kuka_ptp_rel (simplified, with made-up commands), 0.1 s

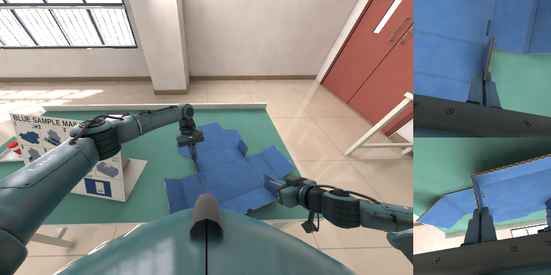R joints 47 82 -96 138 0 -42 76, 350 -248 76, 64 24 -73, -34 94 1, 2. L joints 72 10 -92 49 101 -87 57, 494 58 43, -39 -15 -91, -33 94 -1, 2. Torso joints 436. Base. Head 0 46. Camera 110 0 565, 70 0 -72, 0 -100 0

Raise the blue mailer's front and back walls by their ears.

R: PTP_REL {A1 3.19, A2 -1.58, A3 0.70, A4 -0.59, A5 10.32, A6 -2.59, A7 -6.48}
R: GRIP(0.2)
L: PTP_REL {A1 1.09, A2 2.43, A3 -1.00, A4 7.09, A5 -2.83, A6 2.67, A7 4.83}
L: GRIP(0.0)
